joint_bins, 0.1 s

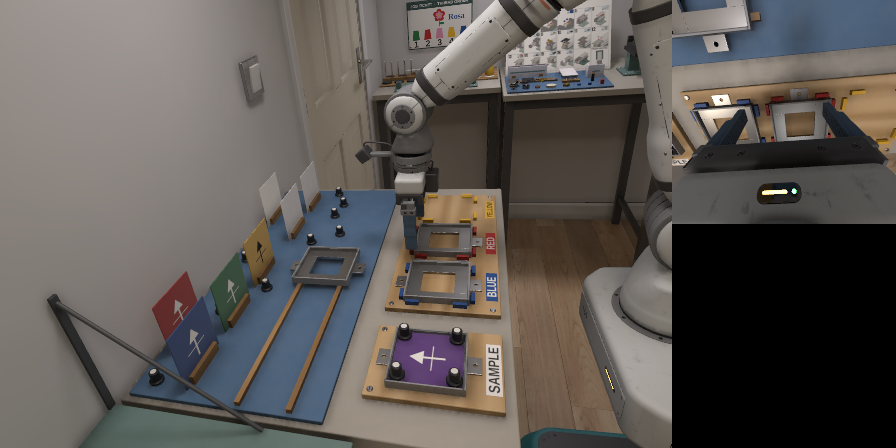R joints 12 11 119 0 50 -8, 473 -84 62, 0 0 -100, -6 -100 0, 110. Torso joints 415. Base. Camera 403 676 506, 25 -84 -48, -97 -21 -13

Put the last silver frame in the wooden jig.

123 137 116 128 132 133 255 128 128 128 128
